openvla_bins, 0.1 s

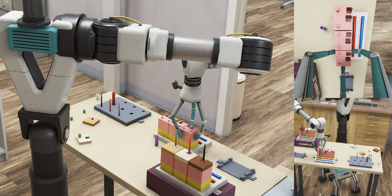R 155 132 1694, -2 90 44, 97 -9 22, 51, tips 0 -32 199, 29 17 199, -27 16 199. Base. Camera 902, 3 -90 -42

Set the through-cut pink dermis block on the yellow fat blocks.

128 128 128 128 128 128 83 128 128 128 129 128 128 127 128 128 128 128 128
